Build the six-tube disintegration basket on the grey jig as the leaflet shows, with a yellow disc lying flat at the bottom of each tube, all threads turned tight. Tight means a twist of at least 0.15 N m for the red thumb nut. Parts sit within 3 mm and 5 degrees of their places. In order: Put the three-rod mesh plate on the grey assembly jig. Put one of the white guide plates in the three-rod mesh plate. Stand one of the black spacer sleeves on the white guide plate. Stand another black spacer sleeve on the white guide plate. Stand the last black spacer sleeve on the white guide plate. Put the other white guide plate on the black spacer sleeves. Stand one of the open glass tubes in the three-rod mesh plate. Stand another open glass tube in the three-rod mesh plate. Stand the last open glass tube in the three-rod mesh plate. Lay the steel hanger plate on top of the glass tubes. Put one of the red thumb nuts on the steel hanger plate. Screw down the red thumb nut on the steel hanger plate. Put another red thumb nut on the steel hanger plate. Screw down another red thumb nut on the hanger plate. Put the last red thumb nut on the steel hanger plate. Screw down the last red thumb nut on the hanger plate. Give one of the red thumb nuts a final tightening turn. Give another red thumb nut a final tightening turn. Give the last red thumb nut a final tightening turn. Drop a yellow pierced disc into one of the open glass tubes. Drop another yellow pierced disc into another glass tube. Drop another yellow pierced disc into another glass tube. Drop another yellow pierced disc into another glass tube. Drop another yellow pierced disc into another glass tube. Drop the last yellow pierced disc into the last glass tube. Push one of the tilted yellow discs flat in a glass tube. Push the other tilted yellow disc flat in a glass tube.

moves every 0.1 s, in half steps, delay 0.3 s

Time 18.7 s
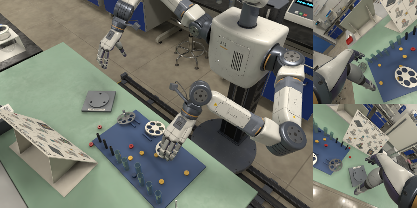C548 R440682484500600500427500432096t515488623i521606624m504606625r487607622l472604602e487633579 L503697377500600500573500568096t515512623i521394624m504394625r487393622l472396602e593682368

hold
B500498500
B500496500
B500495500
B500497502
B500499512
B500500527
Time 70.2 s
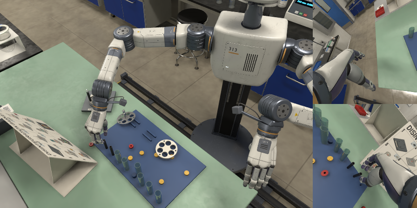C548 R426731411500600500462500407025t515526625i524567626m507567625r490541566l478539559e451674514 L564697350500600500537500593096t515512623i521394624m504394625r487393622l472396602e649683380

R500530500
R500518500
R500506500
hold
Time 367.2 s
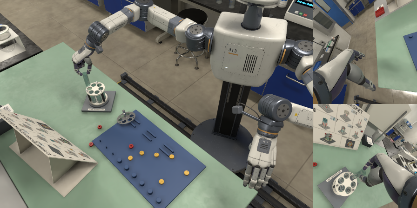C548 R399702487495600498405494469009t515530624i516564625m507545563r490542556l478542551e474663564 L564697350500600500537500593096t515512623i521394624m504394625r487393622l472396602e649683380

R500500500
hold
R500502500500500502500
R500504500
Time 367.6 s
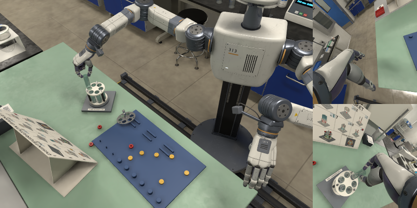C548 R399705487494600498405494470009t515530624i516564625m507545563r490542556l478542551e474663564 L564697350500600500537500593096t515512623i521394624m504394625r487393622l472396602e649683380

R502506500502500504500
R502506500502500504500
R500506500
R500506500
R500508500
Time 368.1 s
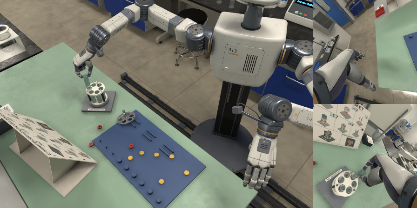C548 R399706487493600498405493470009t515530624i516564625m507545563r490542556l478542551e474663564 L564697350500600500537500593096t515512623i521394624m504394625r487393622l472396602e649683380

R500508500
R500508500
R500508500
R500508500
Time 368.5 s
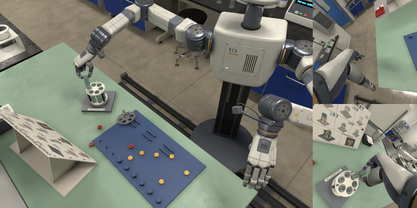C548 R400707487492600499405492469009t515530624i516564625m507545563r490542556l478542551e474663564 L564697350500600500537500593096t515512623i521394624m504394625r487393622l472396602e649683380

R500498500
hold
R498500500
hold
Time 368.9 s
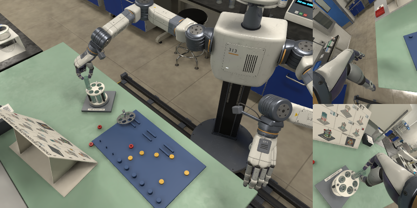C548 R400708487492600499405492469009t515530624i516564625m507545563r490542556l478542551e474663564 L564697350500600500537500593096t515512623i521394624m504394625r487393622l472396602e648683380

hold
hold
hold
R500494500
